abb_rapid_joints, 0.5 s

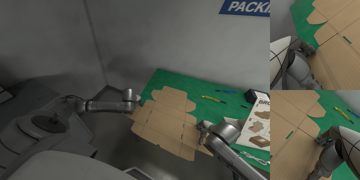R joints 23 47 -50 121 20 -81 65, 536 -218 826, -13 0 -99, 99 -1 -13, 104, tips 9 -10 133, 25 112 135, 7 113 136, -11 113 131. L joints 25 51 -54 122 22 -78 67, 535 229 826, -13 1 -99, -99 0 13, 104, tips 9 10 133, 25 -112 135, 6 -112 135, -11 -113 131. Torso joints 770. Base. Head 27 45. Camera 127 37 1471, 63 32 -71, 45 -89 0
T_ROB_R: MoveAbsJ [22.7,46.8,-50.3,121.4,19.9,-80.6,64.7], vmax, fine, tool0;
T_ROB_R: g_MoveTo 103.7;
T_ROB_R: Set_thumb [8.8,-9.7,133.1];
T_ROB_R: Set_index [24.8,112.2,134.9];
T_ROB_R: Set_middle [6.6,112.8,136.1];
T_ROB_R: Set_ring [-11.3,112.9,131.3];
T_ROB_L: MoveAbsJ [25.1,50.7,-54.0,121.9,21.6,-78.1,67.4], vmax, fine, tool0;
T_ROB_L: g_MoveTo 103.7;
T_ROB_L: Set_thumb [8.7,10.1,133.0];
T_ROB_L: Set_index [24.9,-112.5,134.8];
T_ROB_L: Set_middle [6.4,-111.6,135.3];
T_ROB_L: Set_ring [-11.3,-113.2,131.3];
Set_torso [769.8];
Set_base [0.0,0.0,0.0];
Set_head [26.9,44.7];

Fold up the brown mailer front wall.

T_ROB_R: MoveAbsJ [24.2,49.6,-47.4,123.5,25.3,-82.3,63.4], vmax, fine, tool0;
T_ROB_R: Set_thumb [8.3,-9.8,133.3];
T_ROB_R: Set_index [24.8,112.4,134.9];
T_ROB_R: Set_middle [6.5,111.7,135.6];
T_ROB_R: Set_ring [-11.2,113.0,131.3];
T_ROB_L: MoveAbsJ [28.5,51.5,-53.3,123.8,25.6,-81.2,68.0], vmax, fine, tool0;
T_ROB_L: Set_thumb [8.8,9.9,133.1];
T_ROB_L: Set_middle [6.3,-112.2,135.5];
Set_torso [768.9];
Set_base [-0.1,0.0,0.0];
